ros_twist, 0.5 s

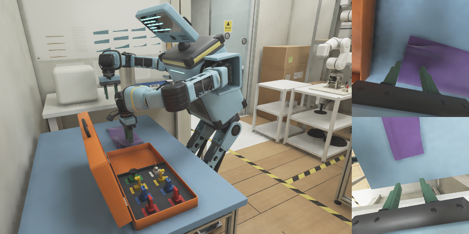R 497 -201 981, 0 0 -100, 100 3 0, 44. L 496 98 831, 0 0 -100, 5 -100 0, 45. Base. Camera 731 1076 1293, -43 -84 -34, -89 46 -3

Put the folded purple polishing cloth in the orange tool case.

right_twist: {linear: {x: 0.000, y: 0.000, z: 0.000}, angular: {x: 0.00, y: 0.00, z: 0.00}}
right_gripper: {position: 0.044}
left_twist: {linear: {x: -0.001, y: 0.001, z: -0.023}, angular: {x: 0.00, y: 0.00, z: 0.00}}
left_gripper: {position: 0.045}
cmd_vel: {linear: {x: 0.000, y: 0.000}, angular: {z: 0.000}}
